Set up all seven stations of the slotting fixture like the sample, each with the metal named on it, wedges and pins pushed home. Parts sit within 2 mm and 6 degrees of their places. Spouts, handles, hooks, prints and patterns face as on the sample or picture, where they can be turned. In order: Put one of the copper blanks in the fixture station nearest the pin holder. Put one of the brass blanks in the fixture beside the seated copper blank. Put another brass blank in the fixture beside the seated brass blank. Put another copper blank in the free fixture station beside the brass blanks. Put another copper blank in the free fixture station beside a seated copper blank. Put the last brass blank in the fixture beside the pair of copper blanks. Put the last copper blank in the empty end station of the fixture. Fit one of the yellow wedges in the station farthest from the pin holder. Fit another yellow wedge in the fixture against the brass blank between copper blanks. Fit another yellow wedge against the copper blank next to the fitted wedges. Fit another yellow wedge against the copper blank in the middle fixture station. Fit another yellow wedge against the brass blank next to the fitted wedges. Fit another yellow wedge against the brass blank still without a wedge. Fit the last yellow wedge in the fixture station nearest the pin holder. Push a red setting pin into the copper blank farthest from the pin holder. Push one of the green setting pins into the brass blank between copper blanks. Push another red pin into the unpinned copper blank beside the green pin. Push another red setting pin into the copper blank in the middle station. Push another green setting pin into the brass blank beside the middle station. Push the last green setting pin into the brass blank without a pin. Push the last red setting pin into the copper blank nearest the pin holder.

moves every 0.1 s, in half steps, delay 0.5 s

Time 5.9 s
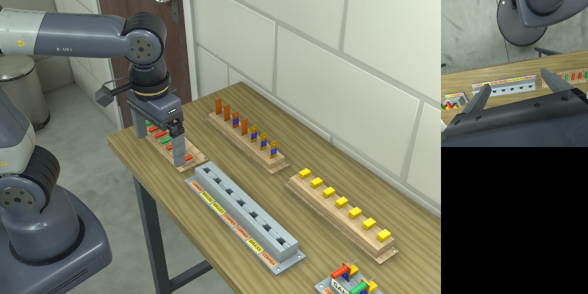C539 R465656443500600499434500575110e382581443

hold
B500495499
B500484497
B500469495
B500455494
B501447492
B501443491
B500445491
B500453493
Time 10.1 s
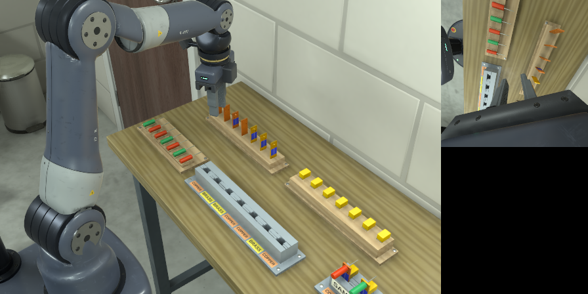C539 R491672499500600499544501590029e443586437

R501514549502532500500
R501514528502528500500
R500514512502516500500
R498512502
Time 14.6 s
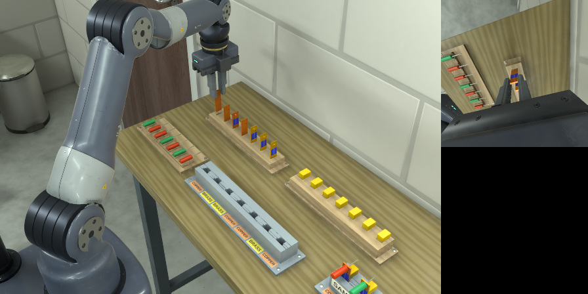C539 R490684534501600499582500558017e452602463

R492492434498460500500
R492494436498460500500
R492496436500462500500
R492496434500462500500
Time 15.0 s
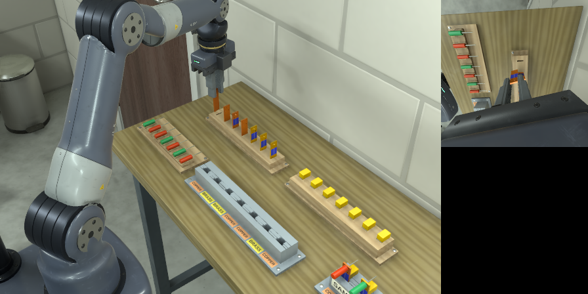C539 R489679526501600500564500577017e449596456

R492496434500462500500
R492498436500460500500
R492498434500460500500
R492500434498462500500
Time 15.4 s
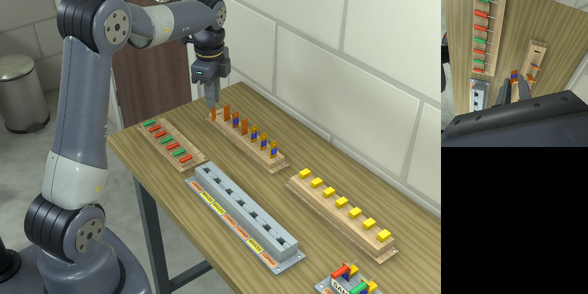C539 R488678514501600499542500591017e445590446

R492500436498462500500
R492502436500460500500
R492502434500460500500
R493502440500462500500
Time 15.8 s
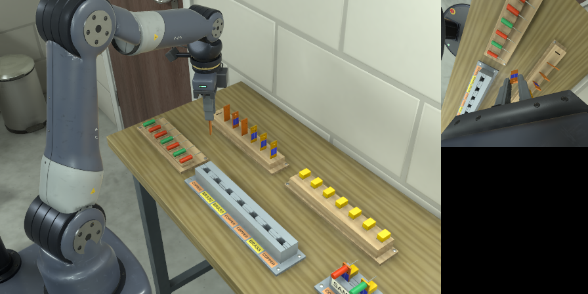C539 R486678498501600500510500599017e441585435

R495502450500462500500
R495504462498462500500
R497506474498466500500
R499508486500476500500
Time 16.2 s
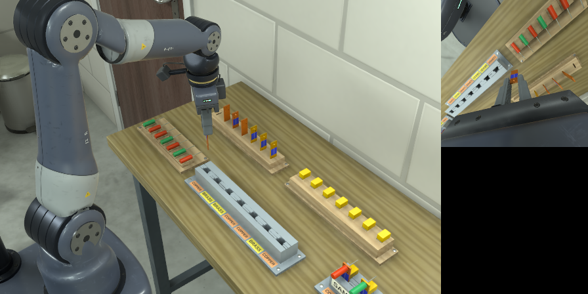C539 R485678484501600500481500598017e436583426

R501510494500488500500
R500508498
hold
hold
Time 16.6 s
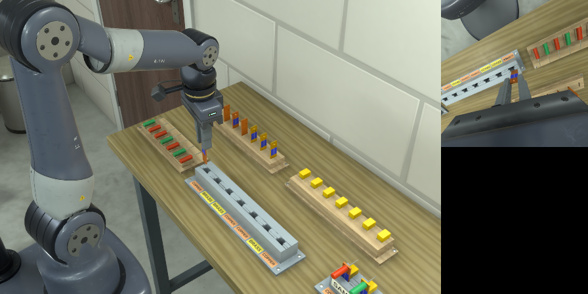C539 R483679474500600500453500589017e431581420

hold
hold
hold
hold
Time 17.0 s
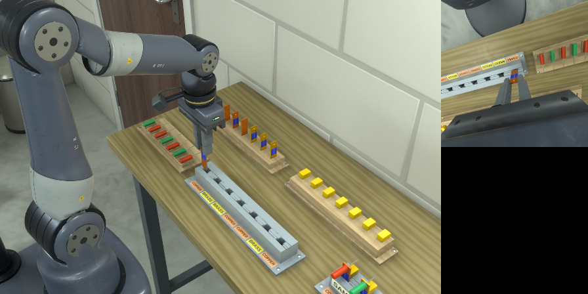C539 R483681472500600500444500583017e431581420

hold
R500500500
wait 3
R502500502500500498500
R502502502
R502506502498500498500
R502510500
R500512500
R500512498
R500518498
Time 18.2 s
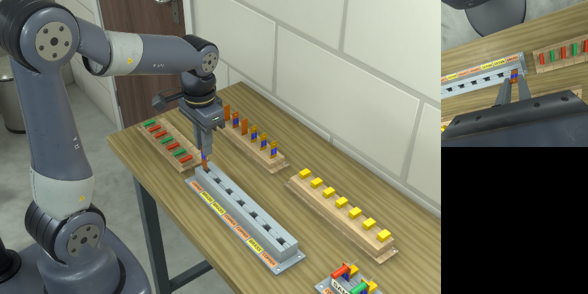C539 R483681472501600500444501583017e431581420

R502522500
R502524500
R502522500
R502518500
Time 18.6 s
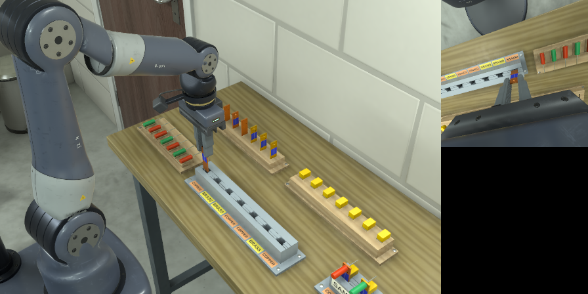C539 R484683473501600499444502583017e432581421

R502512500
R502506500
hold
hold
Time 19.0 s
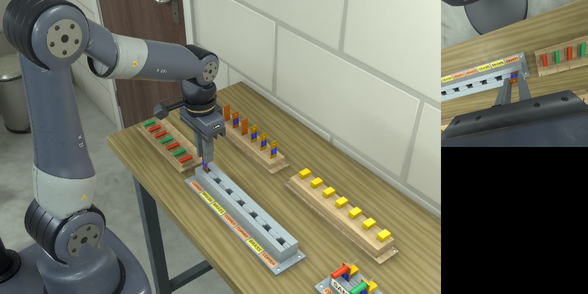C539 R484687472501600498444502583017e434582423

R500502500502500500513
hold
hold
hold
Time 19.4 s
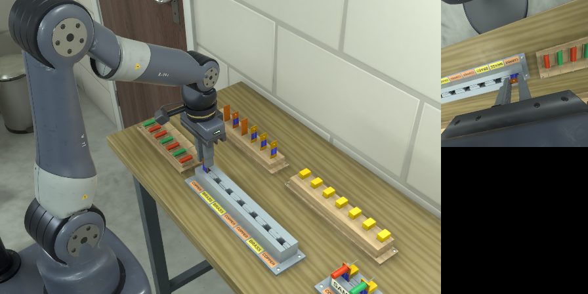C539 R484690472501600498444502583017e436582424

R500494498
R500484498
R502480500500494500500
R505482505500480500500
R512486512500470500500
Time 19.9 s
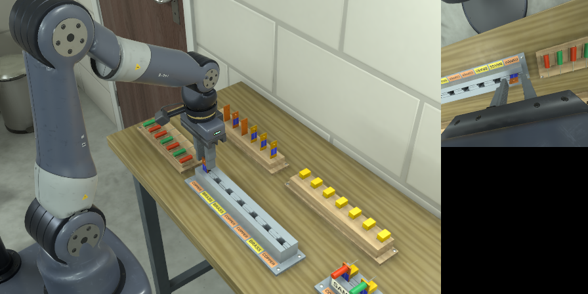C539 R484691473501600499444501583030e436582424

R520488519500464500500
R525490524500462500500
R527492525500462500500
R528494529500460500500
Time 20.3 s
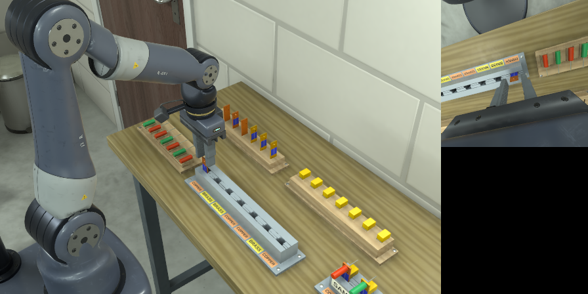C539 R484688473501600499442501582030e435582423

R528494529500460500500
R528496529500462500500
R530496529500462500500
R530498529500462500500
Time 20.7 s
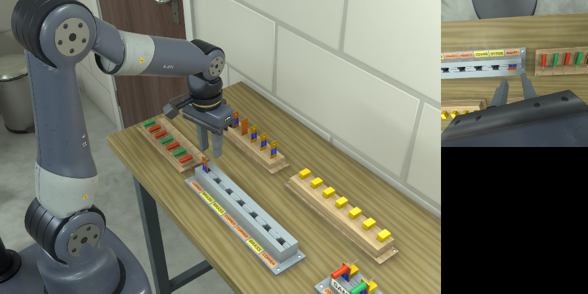C539 R487686476501600499426501567030e437583426

R530498529500462502500
R528500529500462502500
R528500529500460500500
R528500529502460500500
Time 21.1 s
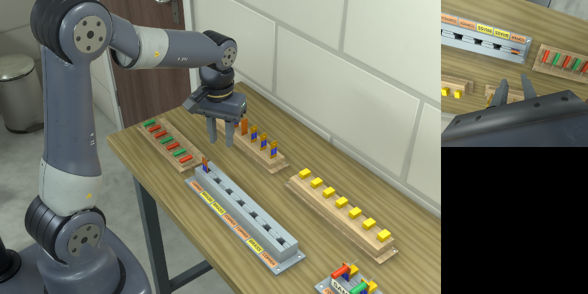C539 R494684483501600499408501539030e442585431

R530500529502462500500
R530502527500462500500
R528504527500460500500
R525506526502462500500
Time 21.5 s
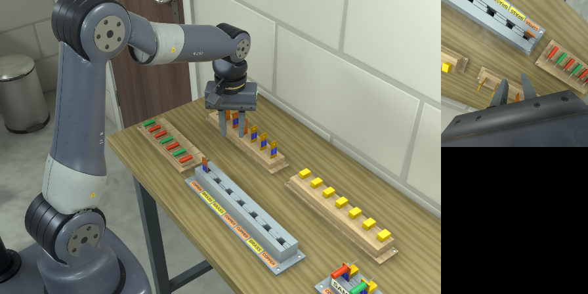C539 R500684490500600499401500511030e448587436

R523508522502462500500
R517510517500464500500
R510512510500466500500
R505516505500474500500
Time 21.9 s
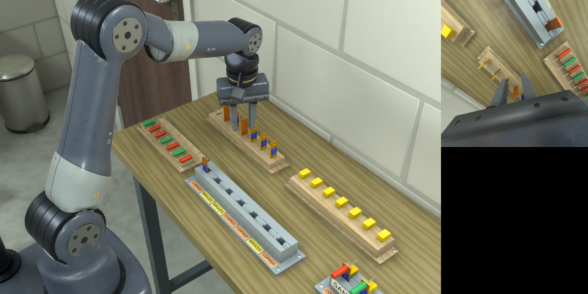C539 R506684497500600499402500481030e453591442

R502516500
R500518498
R500516498
R500512498
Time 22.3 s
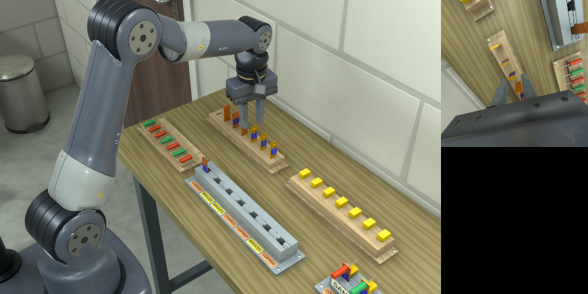C539 R511686502499600500411499454030e458595446

hold
hold
hold
hold
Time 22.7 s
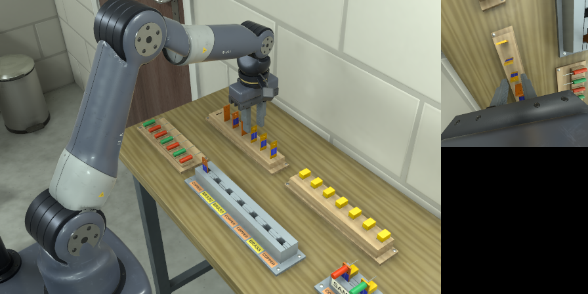C539 R512689503499600499417499444030e459596448

hold
hold
hold
R500498498502500500470
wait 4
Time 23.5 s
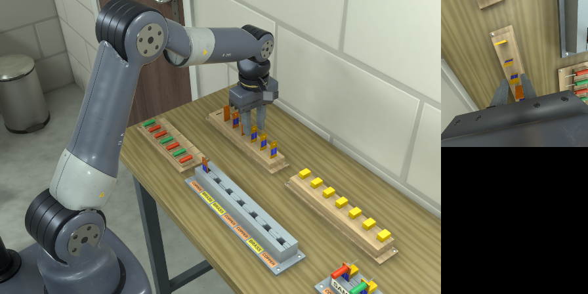C539 R512692503499600499417499444030e460597448

hold
R500490498
R498478498
R497468496
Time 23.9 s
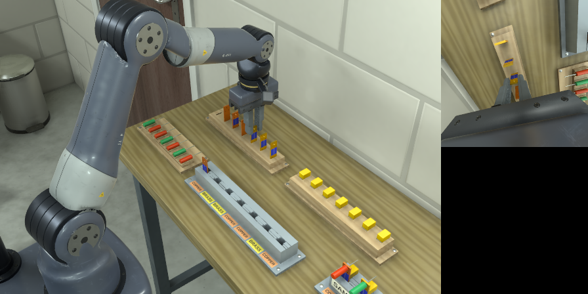C539 R512692503499600500417500444017e460597448

R499462496
R499462494500506500500
R497468493500520500500
R489476484500530500500
R485482472500536500500
R481484465500538500500
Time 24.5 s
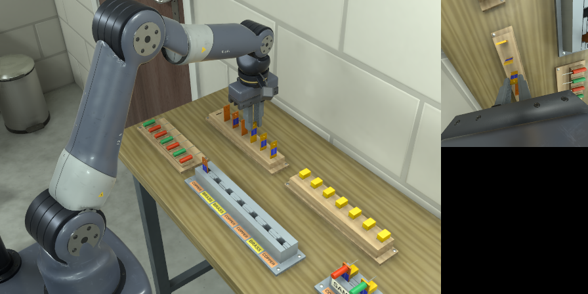C539 R512688503500600500417500444017e458595447

R476488462498538500500
R474492458498540500500
R476494458500540500500
R476494458500538500500
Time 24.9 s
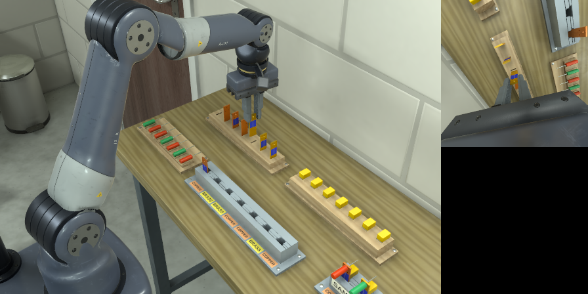C539 R511681501500600500411500455017e456593444

R476496460500538500500
R478498459500538500500
R478498457500538500500
R476498458500538500500
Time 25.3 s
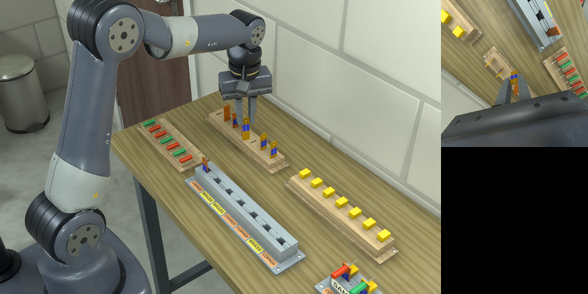C539 R506679493500600500401500483017e451589438

R476500460500540500500
R476502460500540500500
R476502458500538500500
R476502458500538502500
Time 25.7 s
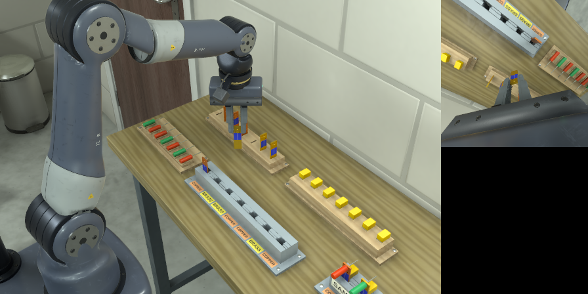C539 R501678484500600500401500513017e445586432

R476502460500538502500
R478504461500540500500
R482504467500540500500
R487506474498538500500
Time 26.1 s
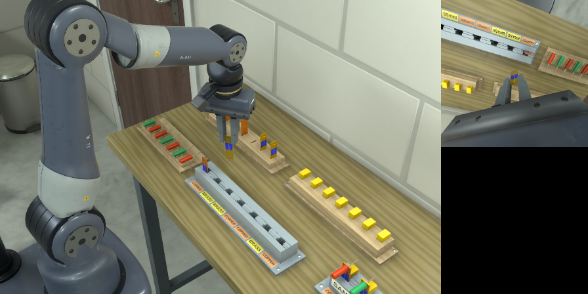C539 R497678477501600500407500538017e439583426

R491506483498534500500
R494508491500524500500
R499508496
R500508498500502500500
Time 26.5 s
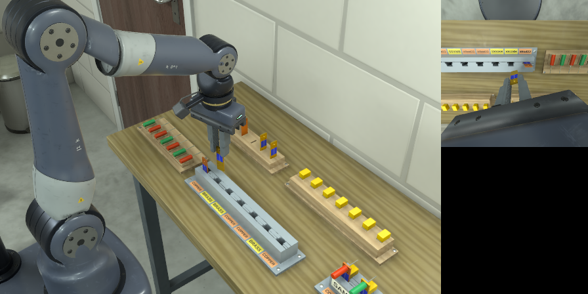C539 R492679467500600500425500566017e433581420

hold
R500500500
hold
hold
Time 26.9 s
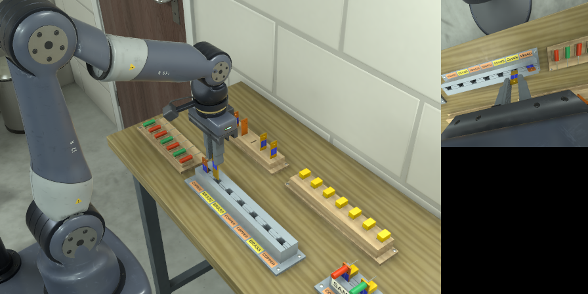C539 R489681463500600500443501582017e431581418

hold
hold
hold
R502502500
hold
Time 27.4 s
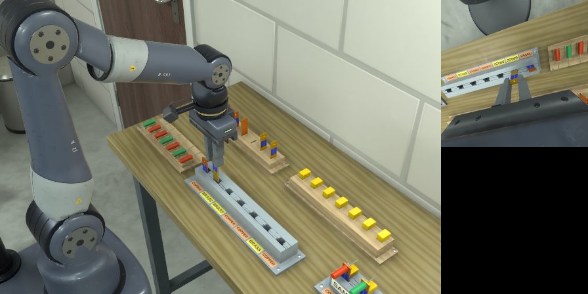C539 R489682463500600500444501583017e432581418

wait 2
R500500500
R500502500
R500508500
R500512498
R500516498
R500522500
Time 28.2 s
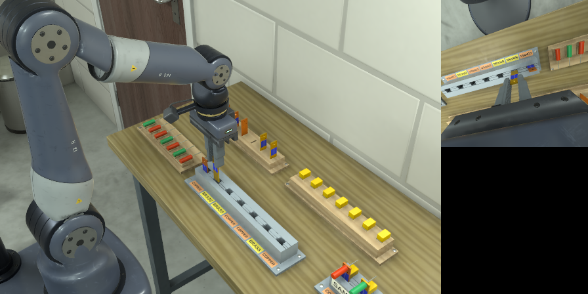C539 R490682463500600500444501583017e432581419

R500524500
R502522500
R502518500
R502512500
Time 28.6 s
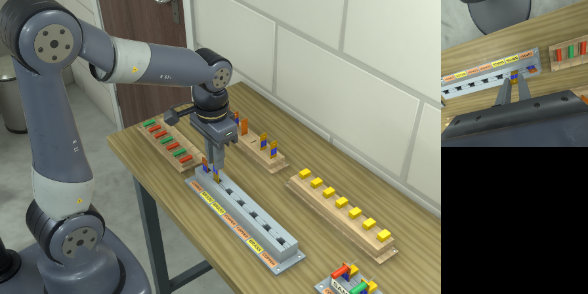C539 R490684463500600500444501583017e433581419

R502506500
hold
hold
R502502500502500500513
